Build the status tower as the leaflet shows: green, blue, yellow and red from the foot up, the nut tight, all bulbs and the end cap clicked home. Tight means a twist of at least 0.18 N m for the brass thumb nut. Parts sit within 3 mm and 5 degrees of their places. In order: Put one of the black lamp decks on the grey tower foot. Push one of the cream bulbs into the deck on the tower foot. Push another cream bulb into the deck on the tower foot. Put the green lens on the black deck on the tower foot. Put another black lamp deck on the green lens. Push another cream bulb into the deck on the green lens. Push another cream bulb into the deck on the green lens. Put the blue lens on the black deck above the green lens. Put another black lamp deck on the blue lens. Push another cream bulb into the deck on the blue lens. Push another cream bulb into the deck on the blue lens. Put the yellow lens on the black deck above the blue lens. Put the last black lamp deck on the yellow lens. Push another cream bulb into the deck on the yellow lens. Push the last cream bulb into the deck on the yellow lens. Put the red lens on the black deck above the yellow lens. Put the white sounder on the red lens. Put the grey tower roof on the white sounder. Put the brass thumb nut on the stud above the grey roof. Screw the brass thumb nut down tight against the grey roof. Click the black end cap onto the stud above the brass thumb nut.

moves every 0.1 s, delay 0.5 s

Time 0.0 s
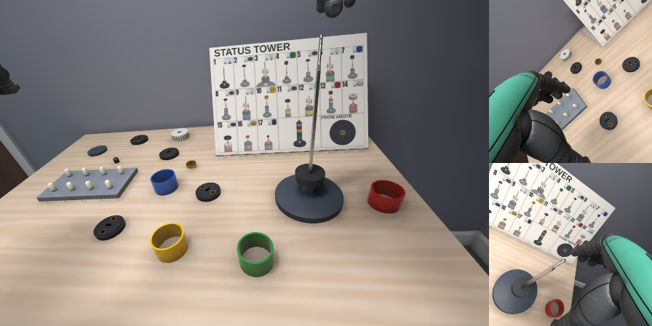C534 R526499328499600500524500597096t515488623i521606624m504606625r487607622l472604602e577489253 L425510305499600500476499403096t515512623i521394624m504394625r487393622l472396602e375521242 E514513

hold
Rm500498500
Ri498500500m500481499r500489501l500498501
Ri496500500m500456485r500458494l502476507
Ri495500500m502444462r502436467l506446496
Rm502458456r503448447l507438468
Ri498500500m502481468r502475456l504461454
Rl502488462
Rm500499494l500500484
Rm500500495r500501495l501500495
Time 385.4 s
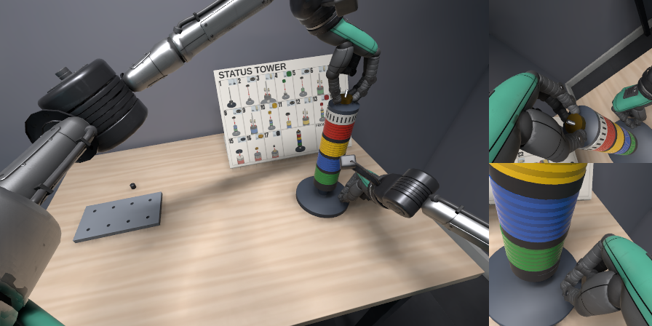C541 R558617347467592520548499588000t512544622i517549625m506545563r489543556l478542551e603568241 L546549353500600500401500484018t518470624i523436624m505437624r490460559l479460554e451532322 E525533

L503501501500512500500t493472488l500499499
L502501501500509500500r500499499
R501501501500500500500 L502501502500500500500
Lt490472488r500499499
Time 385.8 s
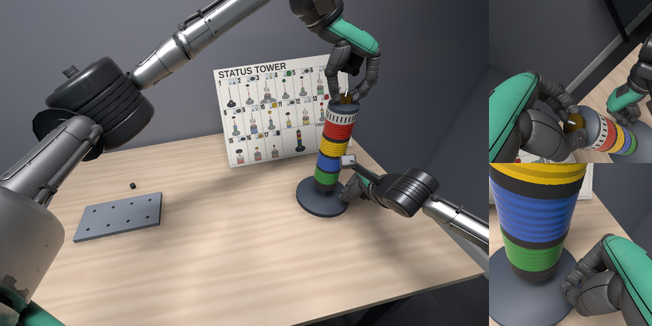C541 R558617347467592520548499588000t512544622i517549625m506545563r489543556l478542551e603568241 L546549353500600501400500503017t521469624i523436624m505438624r490459558l479459552e453532322 E525533

hold
hold
hold
Lt490472488r500499500
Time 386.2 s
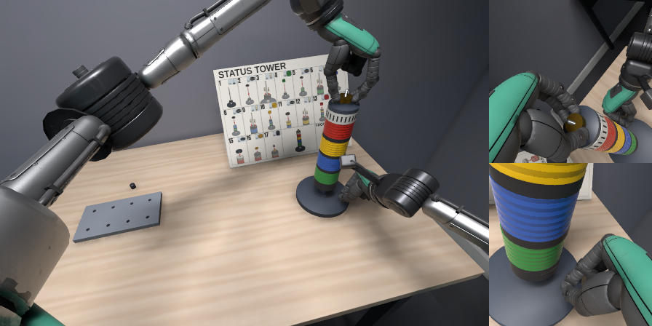C541 R558617347467592520548499588000t512544622i517549625m506545563r489543556l478542551e603568241 L546549353501600500401500516017t522469624i523436625m506438624r490458556l478458551e456532321 E525533

L501500500500500500500
Rt507518492i505479489
hold
Rt507517491 Lt489472488i499512496
Rt507517491i506481490 Lt492473489m500509497
Rt505508496i504489496m500501498r500501498l499501498 L502501500500500500500t495487496i499506498m500505498
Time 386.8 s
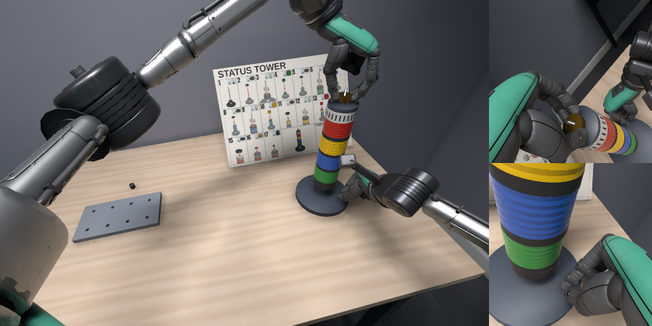C542 R558617347467592520548499588000t510544622i517549625m506545563r489543556l478542551e603568240 L546549353500600501401500513017t520469624i523436625m506437624r490457556l478458551e455532321 E525533

Rt505499500i503499500m500501497 L502501500500499500500t501500500i499500500m500501500
Rt504499500m500499500r501500500l500500499 L502501500500498500500t500501500i499499500m500499500
Rt504502500i497498499m500499502l501499501 L501501500500498500500t500501500i500498500m500498500
R500497500i498496498r500500501 L501501500500497500500t499501499i500497500m500497500
R500494500t505504500i499497499 L500501500500497500500t499501499i500496500m500496500
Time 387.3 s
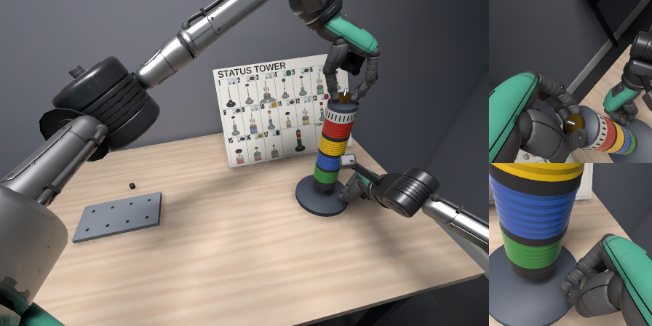C542 R558617347467592520548499588000t509544621i517548624m506545563r489543556l478542551e603568240 L546549353500600501401500512017t519469624i524436625m506437624r490457556l478458551e455532321 E525533

R500491500t505503500i499498499 L500496500500497500500t497509500i500490501m500490501r500500503l500500502
R500490500 L500489501t495510500i500492501r500502506l501502505
R503488499t505498501i499503501 L499480502m501494501r500501504l500501503
R507487496m500499502r500499502l501499502 L495473503500499500500t497499500i500501500m501499501r500502505l500502505
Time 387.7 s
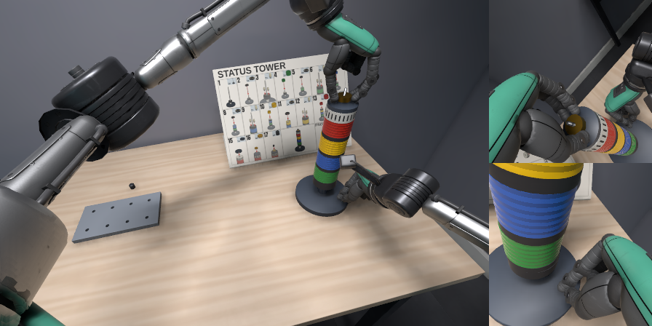C542 R558617347467592520548499588000t510544621i520545624m506545562r490543555l478542550e603568240 L546549353500600501400500509022t520473624i523435625m506436624r490457556l478458551e454532321 E525533

R516484492499500499500i500503501m500499503r500499503l501499503 L486478503500498500500t499494501i500506500m501504501r500501505l500501505
R525481487498499497500t505499501i501503501m500499504r500499502l501499501 L474490504500497500500m500505500l501501504
R536482483497498494500t504495501i500507502r500500502l500500502 L462508506500496500500t500495500
R544486480495498491500t504481503i499521505m500500505r500499504l501499502e520481481 L453519507499495500500t500495499i500503499m500503499e453515498
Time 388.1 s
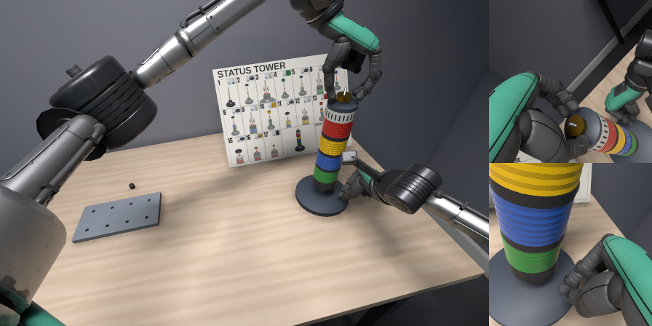C542 R558614347467592520548499588000t509544621i519544623m506545563r490543556l478542551e603567240 L546547353500600501400500505037t518480624i523426625m506427625r490457559l478459553e454531321 E525533

R550490479493498488500t502468502i498536503m500500506l500499506e519479481 L448527506499494500500t500499500i501500500m500501500e447517494
R552493478492497486500t503469501i498536501m500500506r500500504 L446528506499493500500
R551495478492496485500i498524499m500500504r500500502 L447528505500493500500i500499500
R549495479492497486500t502492500i498510498r500500502l500500502 L447528506500494500500
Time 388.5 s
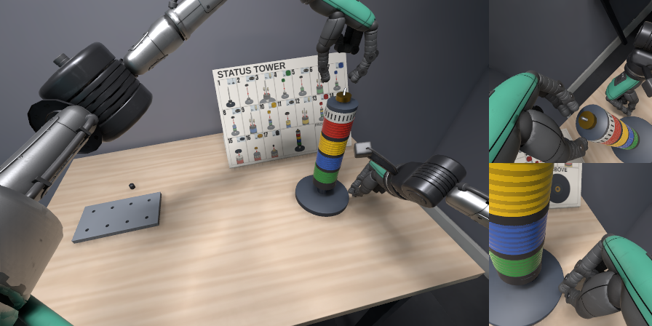C542 R564608344468593519548499588000t509543621i519545624m506544566r490542558l479541553e607564237 L541539355500600501400500503033t515478625i523430626m507429626r490459565l478461559e452528321 E525533

R541496483493498489500 L447528506499494501500
R530497488495498492500r500500502 L446528506499494501500
R516498493497499495500t501500500r500499501 L447529506499494500500
R507499497t501501500i499499499r500499501 L446529506500494500500e461500473
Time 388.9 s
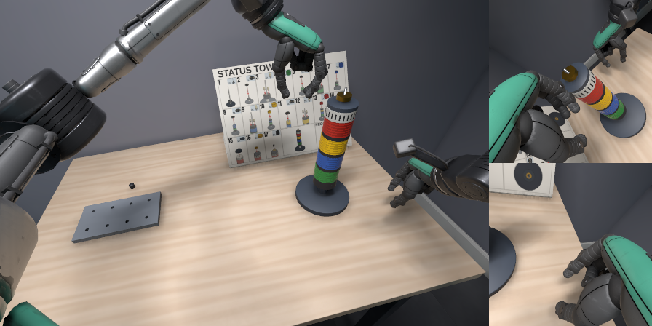C542 R583603335482598510545499589028t512516624i518575628m506544572r490541562l479539558e615556229 L521548357501600501400501495029t515475625i524431625m506431625r490459566l479461559e432534319 E525533

R501500499500500499500r500499501 L446528506500494500500
L446528506500493501500
L447528506499493501500
L447528506499494500500
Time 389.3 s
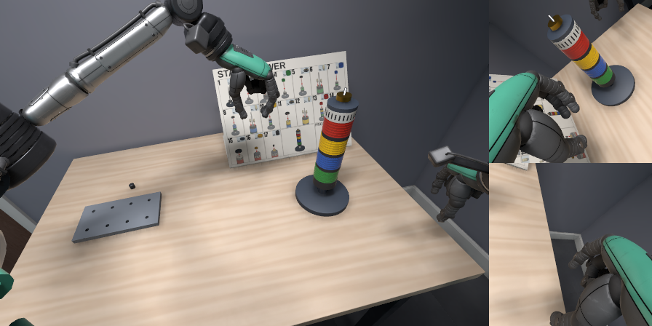C542 R600602328498600501542500591041t514508624i516585626m506544574r490541565l479539560e618552224 L500560360500600501401500486029t515476625i523431625m506431625r490459566l479461559e413540311 E525533

L446528506500494500500
L446528505500493501500
L446528505500493501500
L446528505500494500500
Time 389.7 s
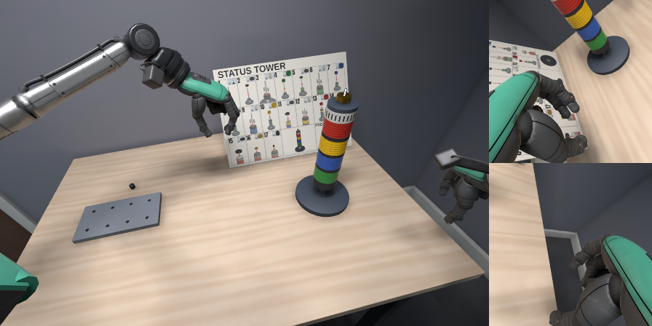C542 R602602327500600500541500591040t515509624i515584625m506544574r490540566l479539560e618552223 L479571363500600501403500477029t515476625i523431625m506431625r490459566l479461559e398540300 E525533

L446529506500494500500
L446528506500494501500
L447528505500493501500
L447528505500493501500
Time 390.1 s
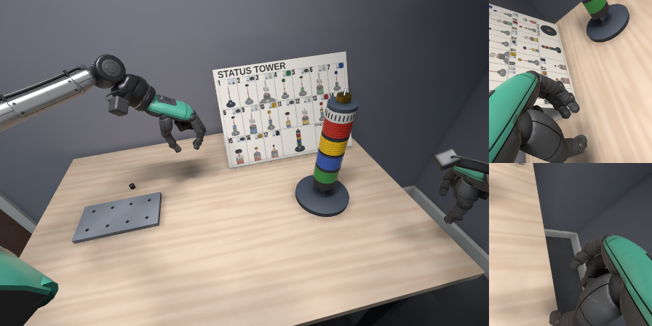C542 R602602327500600500541500591040t515509624i515584625m506544574r490540566l479539560e618552223 L458583365500600500405500468029t515476625i523431625m506431625r490459566l479461559e389537289 E525533

L448528505500494500500
L450526505500494500500
L458521504500495501500
L470515503500496501500
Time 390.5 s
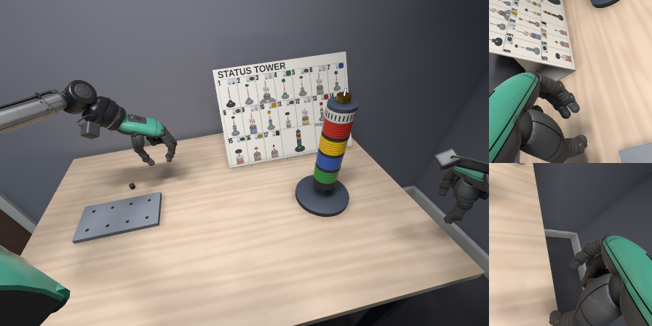C542 R602602327500600500542500591040t515509624i515584625m506544574r490540566l479539560e618552223 L436594368500600500408500460029t515476625i523431625m506431625r490459566l479461559e385533283 E525533

L484508502
L494504500
hold
hold
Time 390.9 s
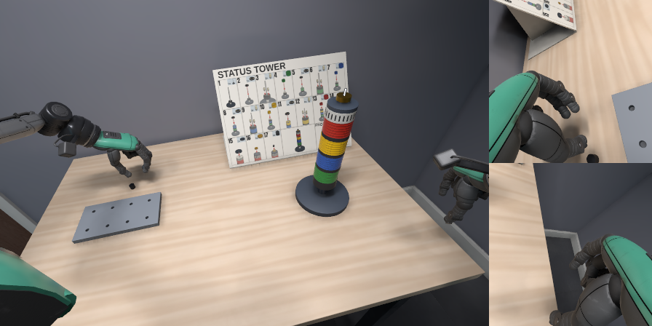C542 R602602327500600500542500591040t515509624i515584625m506544574r490540566l479539560e618552223 L416605370501600500412501452029t515476625i523431625m506431625r490459566l479461559e385533282 E525533

hold
hold
L500499500
L499498499
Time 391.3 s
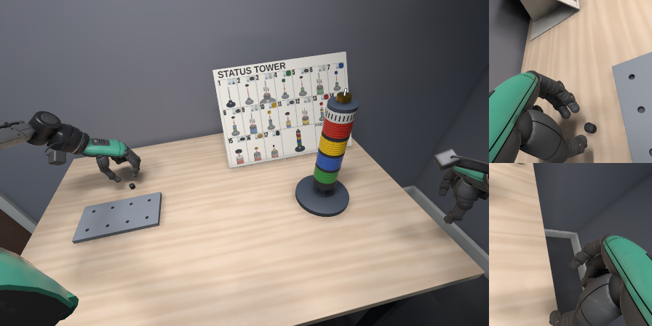C542 R602602327500600500542500591040t515509624i515584625m506544574r490540566l479539560e618552223 L407610371500600500414500449029t515476625i523431625m506431625r490459566l479461559e385535283 E525533

L499498498
hold
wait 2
Li500498501
Lt500507501i499491502m499507496
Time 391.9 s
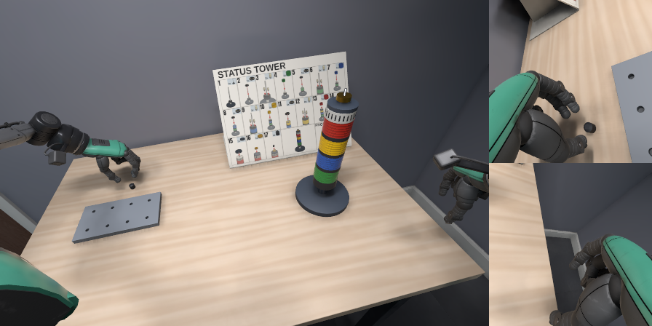C542 R602602327500600500542500591040t515509624i515584625m506544574r490540566l479539560e618552223 L407609371500600500414500449029t515476625i523431625m506431625r490459566l479461559e385534283 E525533

Lt500518501i497477502m499519480
Lt500529499i496470499m499525460
Lt500526499i495474497m500518459
Li496488497m501506471
Lt501508499i496494498m501501490
Lt500506499m500500495
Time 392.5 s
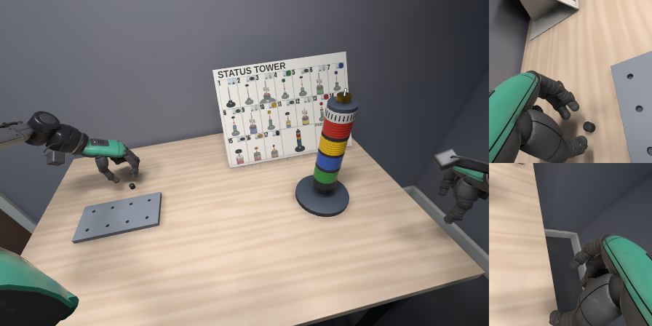C542 R602602327500600500542500591040t515509624i515584625m506544574r490540566l479539560e618552223 L407609370500600500414500449033t515479625i523426627m506435623r490459566l479461559e385534282 E525533

Lt500504499m500499497
Lm500499497
Lt500492501i500504501
Lt500485501i500510501
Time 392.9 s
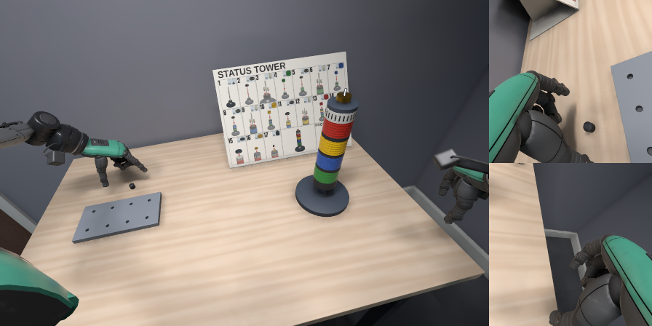C542 R602602327500600500542500591040t515509624i515584625m506544574r490540566l479539560e618552223 L407609370500600500414500449065t515508624i518397625m506457578r490459566l479461559e385534282 E525533

L500499501t500487501i500511501
Lt500488500i500513500
Lt499488500i499513500
Lt499487500i499513500
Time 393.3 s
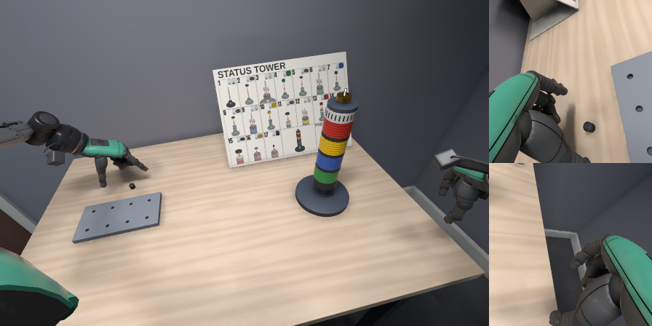C542 R602602327500600500542500591040t515509624i515584625m506544574r490540566l479539560e618552223 L407609370500600500414500449071t515512623i516395624m506456574r490459566l479461559e385534282 E525533

Lt500487500i500513500
Lt500490500i500512500
Lt500491500i500511500
Lt500493500i500505500
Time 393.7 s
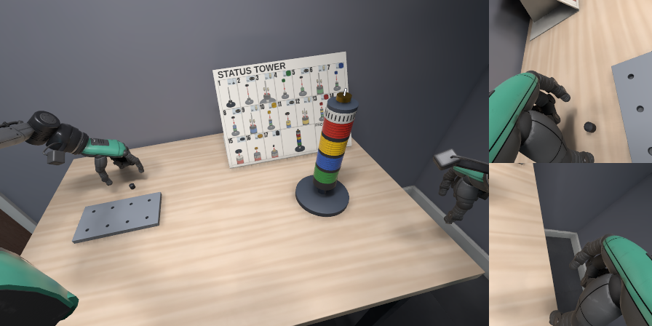C542 R602602327500600500542500591040t515509624i515584625m506544574r490540566l479539560e618552223 L407609371500600500414500449047t515495624i516409625m506456574r490459566l479461559e385534283 E525533

Lt500498500i500504500
Li500501500
Lt501496499i501506499m500500499r500500499l500500499
Lt501499500i500501500m500500501r500501500l500501500
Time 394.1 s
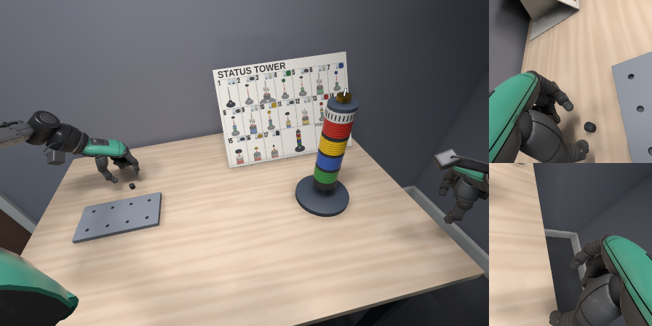C542 R602602327500600500542500591040t515509624i515584625m506544574r490540566l479539560e618552223 L407609371500600500414500449024t515481625i515425625m506456574r490459566l479461559e385534283 E525533

Lt501495499i500504499m500500499r500500499l500500499
L499500500t500501500i499499500m500500501r500500501l500500501
Lt500497500i500502500m500500499l500499500
Lt500502501i500499501m500500501l500500501
hold
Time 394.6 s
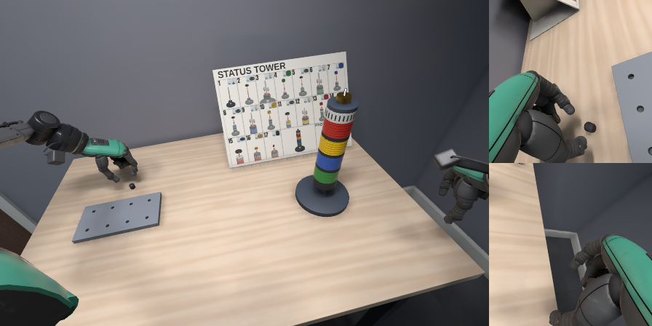C542 R602602327500600500542500591040t515509624i515584625m506544574r490540566l479539560e618552223 L407609371500600500414500449018t515476624i515430625m506456574r490459566l479461559e385534283 E525533

hold
hold
L501504500
L502510500
L503518499
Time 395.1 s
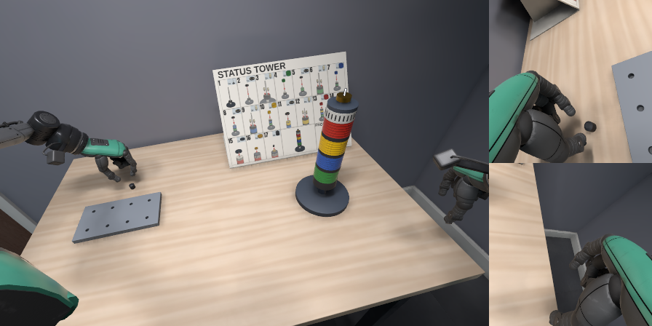C542 R602602327500600500542500591040t515509624i515584625m506544574r490540566l479539560e618552223 L407609371500600500414500449015t515475625i516431626m506457574r490460566l478461560e385534283 E525533

L503522499t500496500i500503500
L502520500t500493500i500506500
L501514500
L499507500t500494500i500506500
Lt499495500i500506500
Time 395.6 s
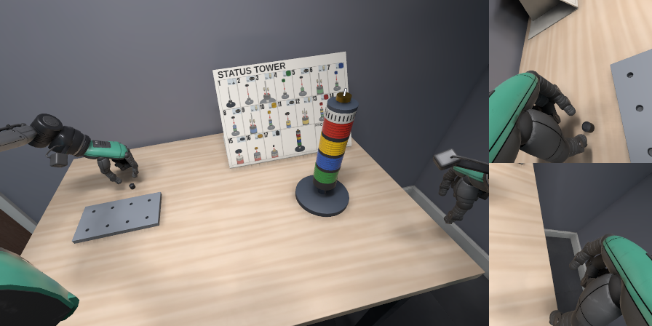C542 R602602327500600500542500591040t515509624i515584625m506544574r490540566l479539560e618552223 L408612371500600500414500449016t515475625i516431626m506457574r490460566l478461560e385535283 E525533

Lt499495500i500506500
Lt500494500i501507500
Lt501496498i501505498
Lt501492497i501509497m500500497r500500497l501500497
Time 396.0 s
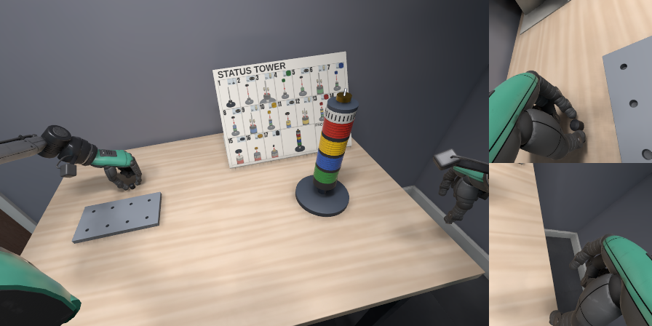C542 R602602327500600500542500591040t515509624i515584625m506544574r490540566l479539560e618552223 L408619371500600500414500449007t515469625i516436626m506457574r490460566l478461560e387538285 E525533

Li501509496
Lt501490497i502510497m500500497r500500497
Li502510497m500500497r500500497l501500497
hold
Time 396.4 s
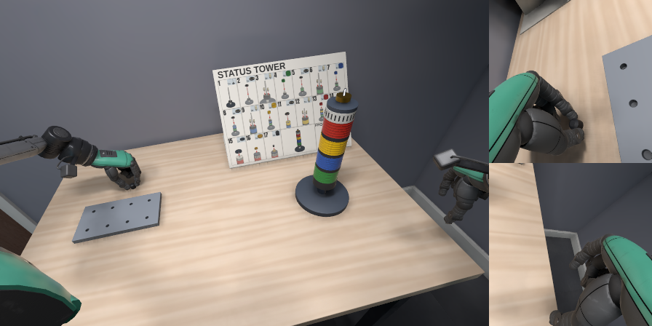C542 R602602327500600500542500591040t515509624i515584625m506544574r490540566l479539560e618552223 L408619371500600500414500449002t515466626i516440627m506457574r490460566l478461560e387538285 E525533

Lm500500497r500500497
L500497499m500500497r500500497l500499498
L500492499
L503482500m500500497r500499498
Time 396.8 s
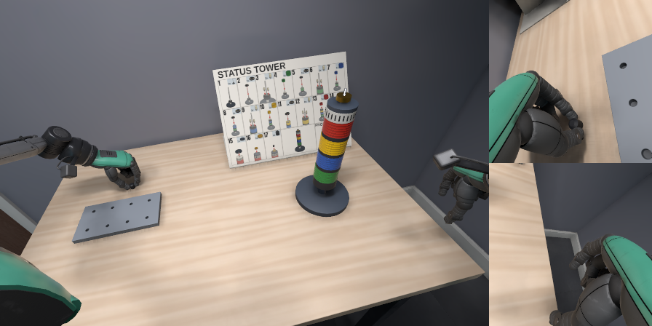C542 R602602327500600500542500591040t515509624i515584625m506544574r490540566l479539560e618552223 L408619371500600500414500449001t515465625i516441626m506456571r490460563l479461557e387538285 E525533

L507473500500499500500m500500497l500499499
L517467499500497500500
L530467496500495500500m500499499r499499499l500499499
L543468495500493499500
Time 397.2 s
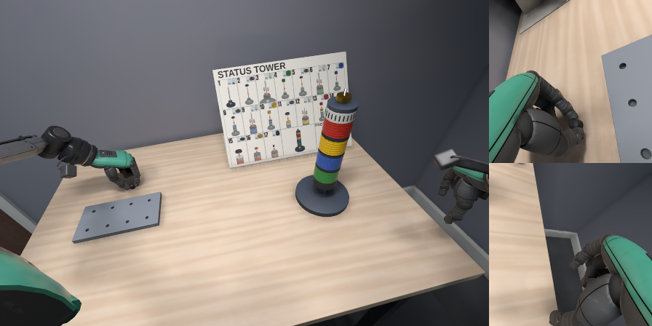C542 R602602327500600500542500591040t515509624i515584625m506544574r490540566l479539560e618552223 L408619370500600500414500449002t515465625i516441626m506456568r490460559l479460554e387538285 E525533

L550470493500492499500e495491490
L553471493500491499500e497495493
L555471493500491499500e499499498
L555471493500491499500
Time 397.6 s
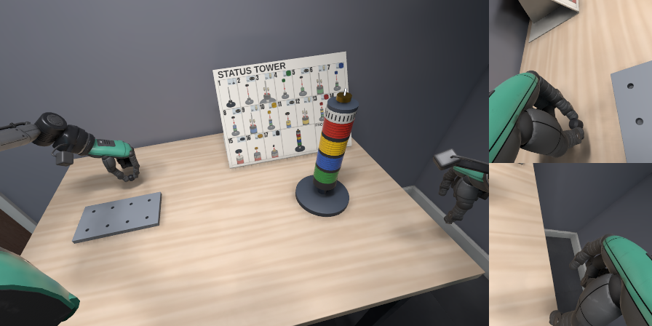C542 R602602327500600500542500591040t515509624i515584625m506544574r490540566l479539560e618552223 L413608370500600500415500447002t515465625i516441626m506456565r490459558l479459553e385534282 E525533

L555471493500491499500
L555471493500491499500
L555472493500491499500
L555472493500491499500
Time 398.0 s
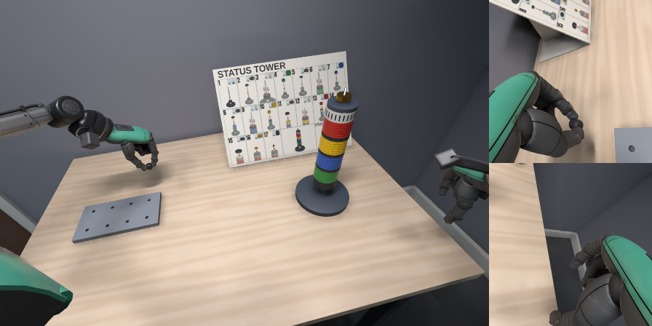C542 R602602327500600500542500591040t515509624i515584625m506544574r490540566l479539560e618552223 L432596367500600500422500438002t515465625i516441626m506455565r490458558l478459552e383530278 E525533

L554472493499490500500
L555471492499490500500
L555471492500491500500
L555472492500491500500e535514538
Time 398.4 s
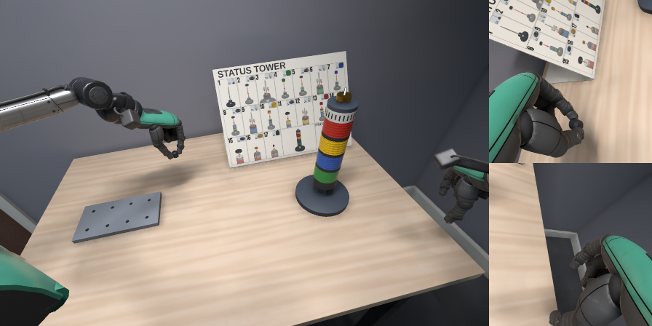C542 R602602327500600500542500591040t515509624i515584625m506544574r490540566l479539560e618552223 L454585364500600500430500428002t515465625i516441626m506455565r490458558l478459552e384531281 E525533

L554472493500491500500
L554471493500491500500
L555472492500491500500
L555472492500491500500
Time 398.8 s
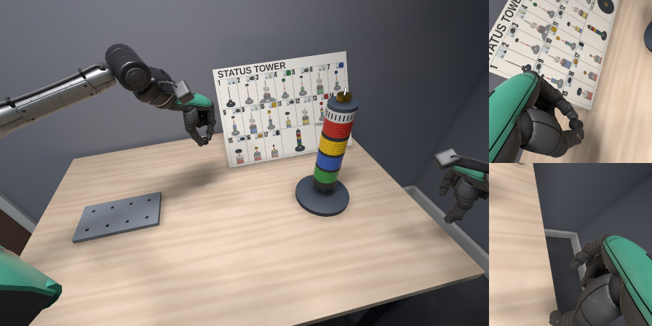C542 R602602327500600500542500591040t515509624i515584625m506544574r490540566l479539560e618552223 L475573361500600500440500420002t515465624i516441626m506455565r490458558l478459552e391538291 E525533

L554472492500491500500
L554471492500491500500
L554472492501491500500e560482517
L553472492501491500500e558478511
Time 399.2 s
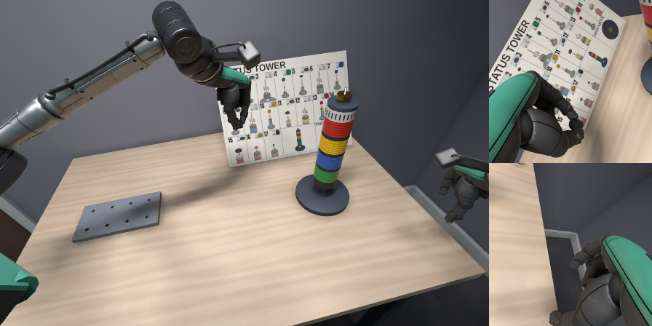C542 R602601327500600500542500591040t515509624i515584625m506544574r490540566l479539560e618552223 L496562358500600500451500413002t515465624i516441626m506455565r490458558l478459552e407542306 E525533

L550473493501492500500
L542478494500493500500t502491498
L531484495501495500500
L518490497501497500500
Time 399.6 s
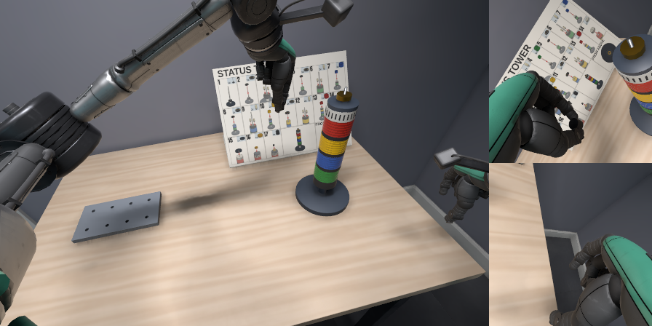C542 R602601327500600500542500591040t515509624i515584625m506544574r490540566l479539560e618552223 L518551355500600499463499407002t515465624i516441626m506455565r490458558l478459552e430540318 E525533

hold
hold
hold
hold
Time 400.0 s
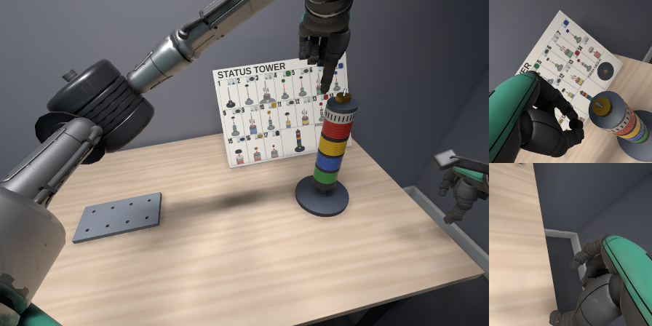C542 R602602327500600500542500591040t515509624i515584625m506544574r490540566l479539560e618552223 L537542353500600499473499404002t516465625i516441626m506455565r490458558l478459552e452532321 E525533

L504500501
L508500502500499500500
L512500502
L512500502
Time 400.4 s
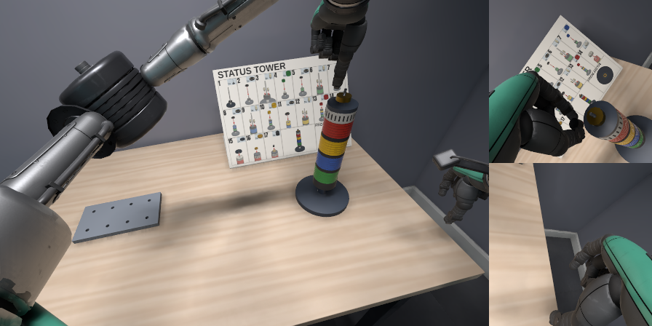C542 R602602327500600500541500591040t515509624i515584625m506544574r490540566l479539560e618552223 L540540352500600500475500403002t516465625i516441626m506455565r490458558l478459552e458530321 E525533

L509501502
L505503501
L502505500
L500507500
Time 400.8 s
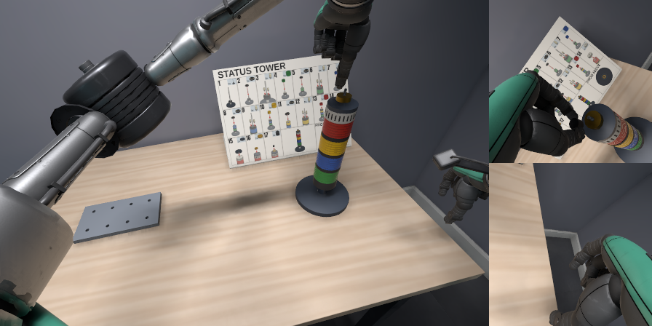C542 R602602327500600500542500591040t515509624i515584625m506544574r490540566l479539560e618552223 L542540353500600500475500403002t516465625i516441626m506455565r490458558l478459552e459530320 E525533

L500507500
L500505500
hold
hold
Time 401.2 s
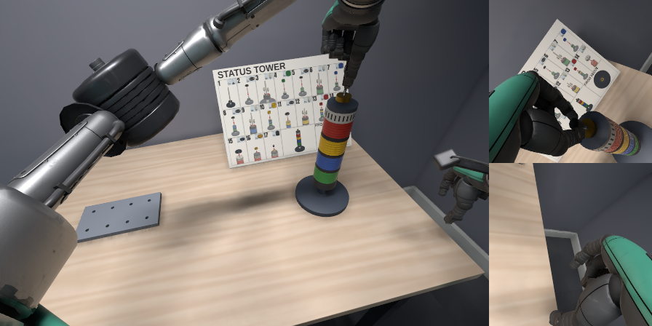C542 R602602327500600500542500591040t515509624i515584625m506544574r490540566l479539560e618552223 L545541354500600500475500403002t516465625i516441626m506455565r490458558l478459552e463530320 E525533

hold
L499500500t501484495i502515495
L499501500t502476491i504522491
L500502499t502474489i504525489m500500499r500499499
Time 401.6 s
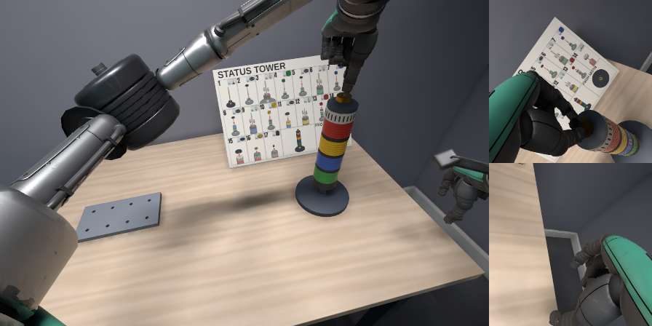C542 R602602327500600500542500591040t515509624i515584625m506544574r490540566l479539560e618552223 L545543354500600500475500403002t516465625i516441626m506455565r490458558l478459552e462531320 E525533

L500503499i500526488l500500499
L501504500t506481493i493516493m500500498
L499505501t510480492i499521490r500499499
L497506501t510478491i501522489
L497506502t511477491
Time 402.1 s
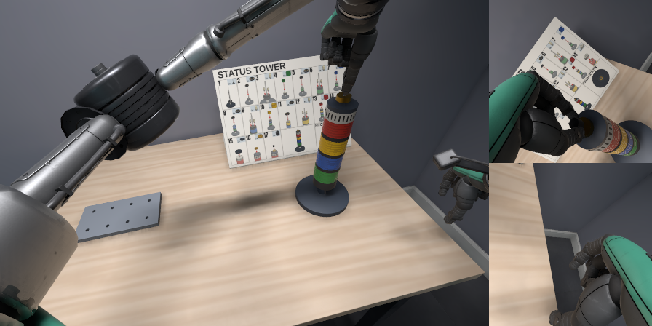C542 R602602327500600500542500591040t515509624i515584625m506544574r490540566l479539560e618552223 L545544354500600500475500403001t516464625i520441626m506455565r490458558l478459552e462531320 E525533

L497506502i501522490
L497507501
L497507501
L497508502
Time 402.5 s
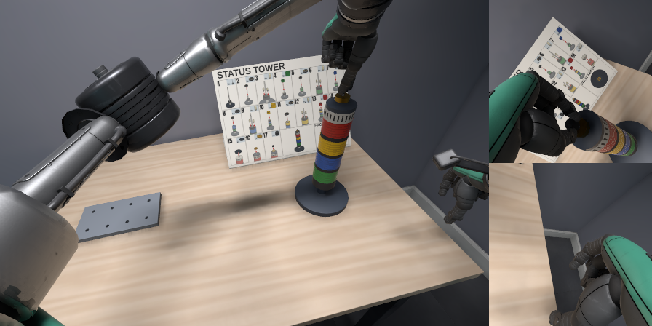C542 R602602327500600500542500591040t515509624i515584625m506544574r490540566l479539560e618552223 L546545353500600500475500403000t507462623i519444625m506455563r490457557l478459551e462532320 E525533

L497507503
L497506503
Lt509483493
L498505504i502509495
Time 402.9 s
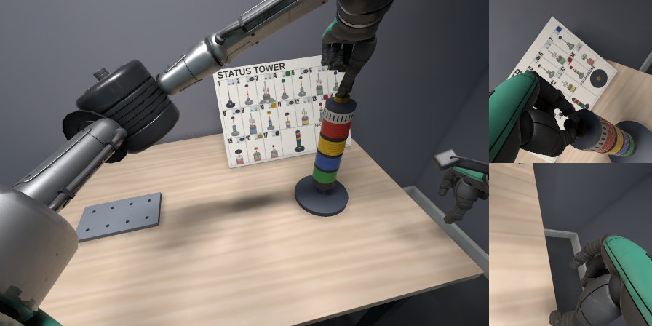C541 R602602327500600500542500591040t515509624i515584625m506544574r490540566l479539560e618552223 L546546353500600501475501403000t506461623i518446625m506455563r490457556l478459551e461533321 E525533

L498503504t508491497i500502499m500501503r500501501l500500501
L498501504t507506501i498488503m500499505r500502506l501502505
L498499504t506516503i497478505m500501509r500501506
L498497503t506516503i497476505m500501506r500501504l501502506
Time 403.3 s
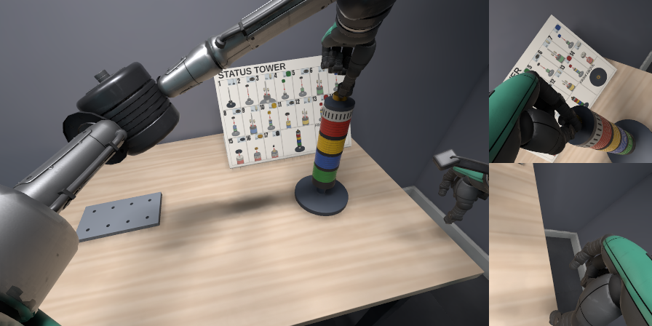C541 R602602327500600500542500591040t515509624i515584625m506544574r490540566l479539560e618552224 L546547353500600500475500403000t508456621i519457621m506455563r490457556l478459551e462533321 E525533

L498496502t506512502i497479504m500500504r500500502
L498496502t502505501i498486502m500500502r500500502l500500503
Li499497500m500500502r500500502
Li500502500r500500502
